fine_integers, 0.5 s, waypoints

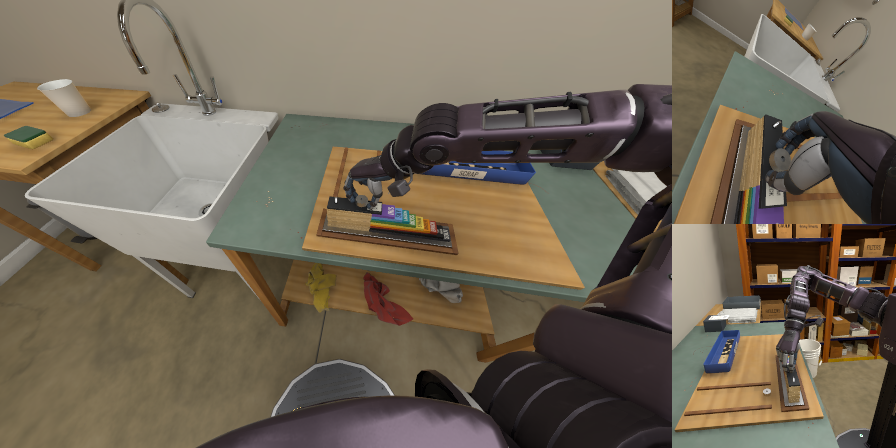R 446 -129 960, -1 -1 -100, 74 68 -1, 28, tips 13 19 104, 20 60 105, 5 60 105, -8 35 52, -18 33 46. Base. Camera 124 -16 1305, 61 -11 -78, -18 -98 0
44563,-12932,95982,-12629,-28740,130,2826,1281,1897,10424,1977,5959,10465,488,6007,10502,-808,3520,5195,-1823,3326,4622,0,0,0

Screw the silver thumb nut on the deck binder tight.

44718,-13005,95957,2175,-31311,120,2856,1290,1878,10426,1980,5966,10463,487,5961,10496,-808,3518,5443,-1758,3207,4916,-6,4,0
